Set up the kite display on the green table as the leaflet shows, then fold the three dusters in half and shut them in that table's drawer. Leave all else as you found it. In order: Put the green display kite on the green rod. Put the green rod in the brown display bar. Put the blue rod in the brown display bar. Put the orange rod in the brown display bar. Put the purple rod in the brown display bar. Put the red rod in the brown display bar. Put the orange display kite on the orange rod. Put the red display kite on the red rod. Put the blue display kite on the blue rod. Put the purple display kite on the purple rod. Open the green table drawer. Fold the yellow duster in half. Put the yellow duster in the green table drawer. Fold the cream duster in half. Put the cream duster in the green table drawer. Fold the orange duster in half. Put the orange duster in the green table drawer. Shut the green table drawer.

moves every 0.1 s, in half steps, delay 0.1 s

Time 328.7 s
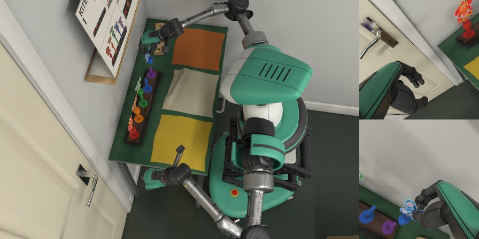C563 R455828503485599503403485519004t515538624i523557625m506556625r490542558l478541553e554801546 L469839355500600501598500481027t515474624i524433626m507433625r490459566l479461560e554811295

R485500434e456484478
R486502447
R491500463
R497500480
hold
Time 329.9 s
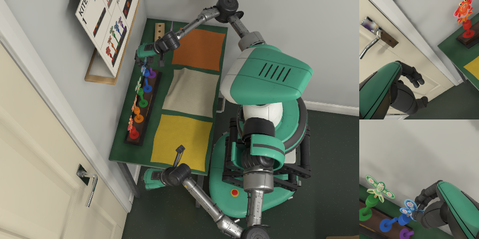C563 R451828486486599502403486519004t515538624i523557625m506556625r490542558l478541553e543798540 L469840355500600501598500482027t515474624i524433626m507433625r490459566l479461560e554811295

R500510496499498503500
R499510494499496506500
R500510496
R500508496499498503500
R498508497499498503500i499498500
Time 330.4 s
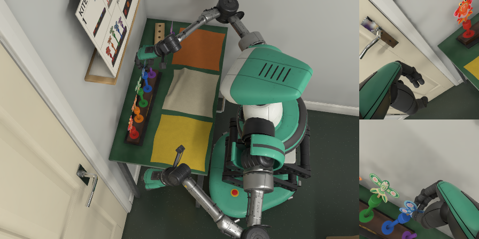C563 R451831485483599501403483517004t515537624i524556624m506556625r490542557l478541553e543799541 L469840355500600501598500481027t515474624i524433626m507433625r490459566l479461560e554811295

R498510497498496504500
R500508496
R501506497499498503500
hold
Rt501507498
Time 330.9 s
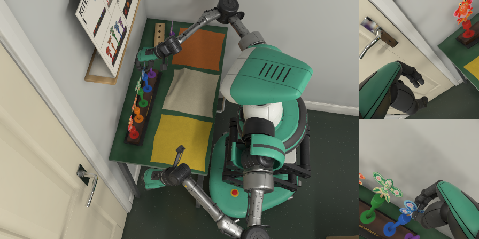C563 R451833484480598500403481515004t515537624i523556625m506556625r490542557l478541553e544801541 L469839355500600501598500481027t515474624i524433626m507433625r490459566l479461560e554811295

hold
hold
R502500499
R504500500
R504500500
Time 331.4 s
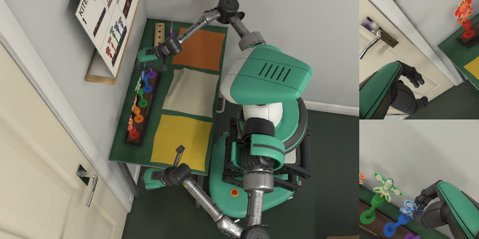C563 R451833484480598500403480514004t515537624i523556625m506556625r490542557l478541553e544801541 L469840355500600501598500481027t515474624i524433626m507433625r490459566l479461560e554811295

R504500500
hold
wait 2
R500500500
R500502500
R500504500
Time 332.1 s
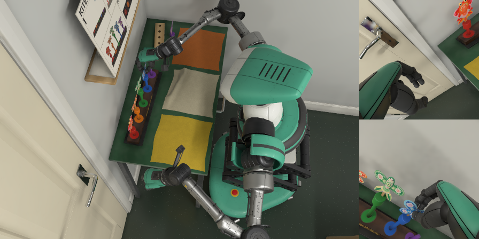C563 R451833484480598500403480514004t515537624i523556625m506556625r490542557l478541553e545801542 L469840355500600501598500481027t515474624i524433626m507433625r490459566l479461560e554811295

R502504499
R503504501
R501504502
R500504500
R500504500
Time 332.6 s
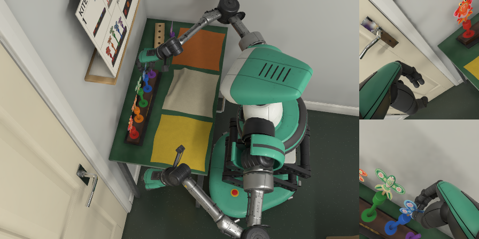C563 R452835484480598500403480514004t515537624i523556625m506556625r490542557l478541553e545801542 L469840355500600501598500481027t515474624i524433626m507433625r490459566l479461560e554811295

R500504500
R500504500
R500504500
hold
hold
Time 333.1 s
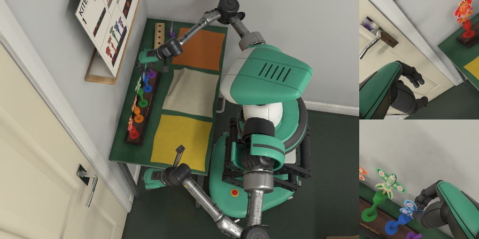C563 R451836484480598500403480515004t515537624i523556625m506556625r490542557l478541553e545802542 L469840355500600501598500481027t515474624i524433626m507433625r490459566l479461560e554811295

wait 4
R500500500
R500502500501502497500
R497502499500504496500
R497502499500504496500
R497504499500504496500
R497506499
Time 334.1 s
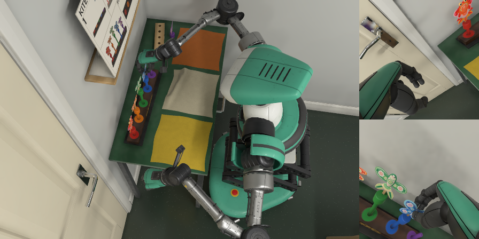C563 R451837484482598500403483516004t515537624i523556625m506556625r490542557l478541553e543802541 L469840355500600501598500481027t515474624i524433626m507433625r490459566l479461560e554811295

R497508499501502497500
R500506500
R500504500
hold
hold
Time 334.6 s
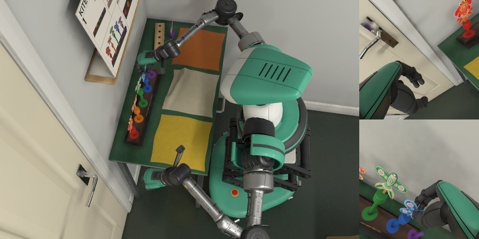C563 R451838484484599500403485518004t515538624i523556625m506556625r490542557l478541553e542802540 L469839355500600501598500481027t515474624i524433626m507433625r490459566l479461560e554811295

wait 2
Rt501503499i500499499m500498499
R500500500t500499500i500499500m500499500
Ri500501500m500501500
R500496500t500498500i500502500m500502500
R500484500t500498500i500503500m500503500
R501466502t500497500i500503500m500503500e502484499
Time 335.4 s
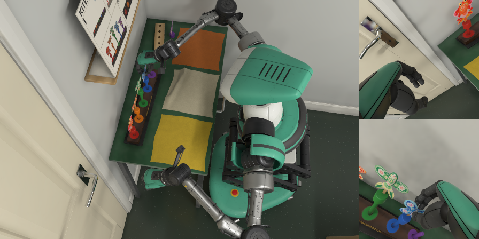C563 R451838484485599500403485518007t515536624i523558625m506557625r490542557l478541553e542802540 L469840355500600501598500481027t515474624i524433626m507433625r490459566l479461560e554811295

R501448502t500492500i500508500m500509500r500500502l500500502e504474500
R504440507t500492500r500500504e503476498
R515460528i500506500r500500504l501497503
R521486550r500498506l501498503
R518498541m500501500r500498504l501499503
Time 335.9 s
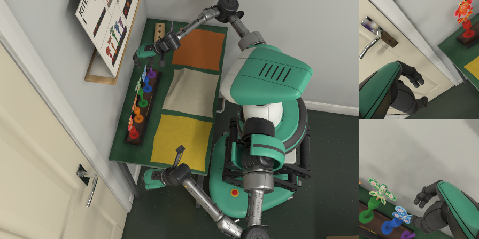C563 R452827486484599501403485518024t515527624i523566625m506566625r490542561l478540555e544798541 L469840355500600501598500482027t515474624i524433626m507433625r490459566l479461560e554811295

Rr500498503l500500502
R500500500r500500502l500500502
hold
Rr500500501
Rl500501501
